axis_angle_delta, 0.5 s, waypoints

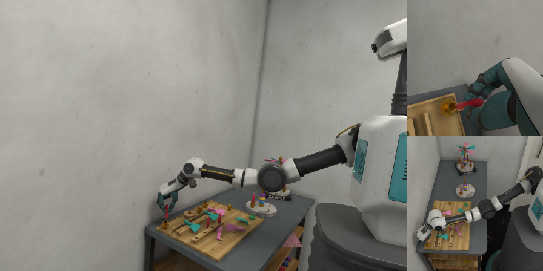R 705 -144 100, 8 -14 -99, 87 49 0, 4, tips 15 36 124, 24 55 125, 6 55 126, -10 43 56, -22 41 51. Base. Camera 256 725 545, 34 -93 -12, -93 -35 9

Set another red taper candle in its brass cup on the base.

position: 0.0 0.1 -2.4; rotation: 1.00 0.01 -0.01 2.1; gripper: 0.0; thumb: 0.0 1.0 -0.3; index: 0.0 -0.4 -0.2; middle: 0.0 -0.5 -0.3; ring: 0.0 0.0 0.0; little: 0.0 0.0 0.0
base: 0.0 0.0 0.0
